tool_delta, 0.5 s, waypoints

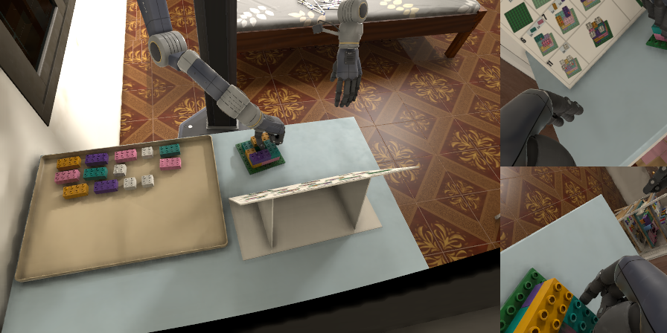R 94 790 604, 9 98 -20, 92 -1 40, 23, tips 15 20 124, 15 73 125, 7 44 69, -10 41 61, -22 40 55. L 311 703 768, 0 100 0, -3 0 100, 96, tips 15 12 123, 21 -106 124, 4 -106 125, -12 -107 122, -28 -104 102. Base. Camera 836, 3 84 55, 100 -4 0

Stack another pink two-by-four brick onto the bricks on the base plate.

R480494468503500512499t500500500i500499500m500500504r500500505l500500502 L500500500500500500500t500500500i500500500m500500500r500500500 B500500500
